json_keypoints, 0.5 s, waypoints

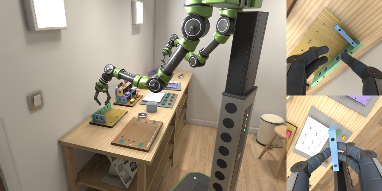R 654 -351 1143, 0 0 -100, -47 -88 0, 6, tips 0 -12 145, 12 11 146, -12 11 146. L 644 410 993, 0 0 -100, 50 87 0, 24, tips 0 21 145, 12 -19 147, -12 -20 147. Base. Camera -427 1182 1537, 63 -70 -35, -74 -67 0
{"right": {"points": [654.3, -351.1, 1262.5, 660.4, -339.7, 1142.5, 648.0, -362.7, 1142.5], "thumb": [0.0, -12.0, 144.8], "index": [11.5, 11.2, 145.9], "middle": [-11.5, 11.3, 145.9]}, "left": {"points": [644.0, 409.9, 1112.6, 654.8, 429.0, 992.5, 633.0, 390.9, 992.6], "thumb": [0.0, 21.4, 145.5], "index": [11.5, -19.5, 146.7], "middle": [-11.5, -19.8, 146.8]}, "base": [0.0, 0.0, 0.000]}

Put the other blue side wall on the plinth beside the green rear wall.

{"right": {"points": [654.2, -349.9, 1263.0, 658.9, -341.4, 1143.0, 649.4, -359.1, 1143.0], "thumb": [0.0, 4.1, 137.3], "index": [11.5, -3.6, 139.0], "middle": [-11.5, -3.6, 139.0]}, "left": {"points": [643.3, 410.9, 1112.3, 654.1, 429.7, 992.3, 632.4, 391.8, 992.3], "index": [11.5, -19.8, 146.8], "middle": [-11.5, -19.6, 146.9]}, "base": [-0.5, -1.5, 0.260]}
